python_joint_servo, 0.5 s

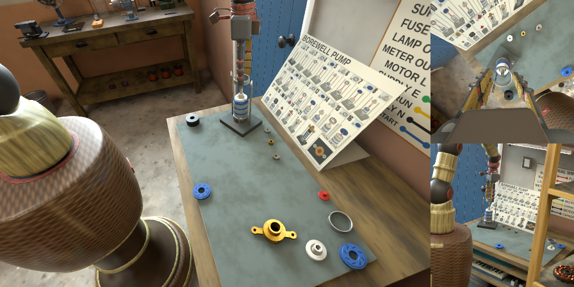R joints 8 19 25 86 0 50 41, 636 -87 219, 1 0 -100, -76 -65 -1, 52. Torso joints 299. Base. Camera 218 -561 555, 36 59 -72, 81 -58 -8
arm.servo_j([0.146, 0.327, 0.428, 1.493, 0.002, 0.879, 0.723])
arm.gripper.move(0.052)
torso.move(0.299)
base.move(0.000, 0.000, 0.000)

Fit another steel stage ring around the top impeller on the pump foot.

arm.servo_j([0.144, 0.350, 0.450, 1.497, 0.002, 0.831, 0.725])
arm.gripper.move(0.048)
